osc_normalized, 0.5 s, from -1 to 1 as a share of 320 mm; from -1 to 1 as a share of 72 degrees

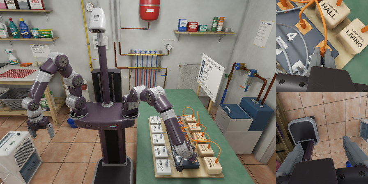R 286 -325 151, 0 0 -100, 0 -100 0, 94. L 380 544 79, -39 47 -79, 76 64 1, 12. Base. Camera 965 224 823, -88 1 -48, 1 100 1

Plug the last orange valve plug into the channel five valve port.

[-0.001, -0.002, 0.000, 0.000, 0.000, 0.000, -1.00, -0.002, -0.003, -0.018, -0.004, 0.008, -0.043, 1.00, 0.000, 0.000, 0.000]
